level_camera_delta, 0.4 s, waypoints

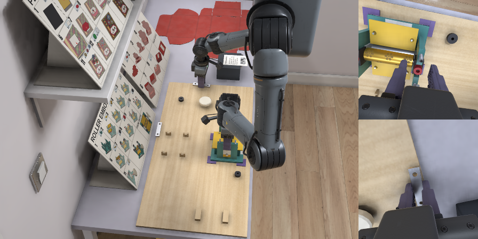R 57 1475 1710, 0 100 0, 23 0 97, 17. L 141 1385 1252, 0 100 0, -14 0 -99, 40. Base. Camera 1498, -2 71 71, 100 3 0

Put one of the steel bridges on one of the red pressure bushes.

R502484493500500500483 L500482498500497500500 B500500500
